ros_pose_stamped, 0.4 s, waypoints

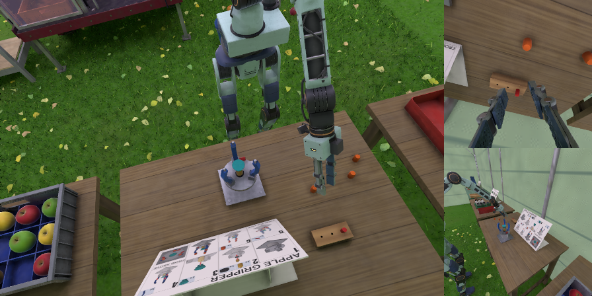R 745 37 987, 53 4 -85, -46 85 -25, 43. Base. Camera 958 -258 1725, -51 2 -86, 23 96 -12
pose: {position: {x: 0.7453, y: 0.0374, z: 0.9868}, orientation: {x: -0.266, y: 0.924, z: -0.056, w: 0.268}}
gripper: {position: 0.0428}
base: {forward: 0.0000, left: 0.0000, turn_left: 0.000}

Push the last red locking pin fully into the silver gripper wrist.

pose: {position: {x: 0.8048, y: 0.0382, z: 0.9778}, orientation: {x: -0.177, y: 0.923, z: 0.034, w: 0.339}}
gripper: {position: 0.0426}
